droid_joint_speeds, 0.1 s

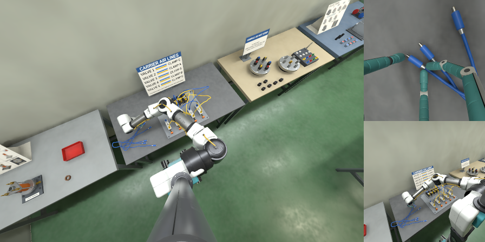R joints 80 -9 -118 73 75 -73 -44, 570 138 15, 18 -19 -96, -66 71 -26, 30, tips 0 -47 200, 9 5 200, -6 2 199. Torso joints 503. Base. Head -28 69. Camera 27 -28 1142, 32 -17 -93, -46 -89 0

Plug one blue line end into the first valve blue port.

[0.00, 0.00, 0.00, 0.00, 0.00, 0.00, 0.00, 0.92, 0.000, 0.000, 0.000, 0.000, 0.000, 0.000, 0.000, 0.000, 0.000, 0.000, 0.000, 0.000, 0.00, 0.00, 0.00]
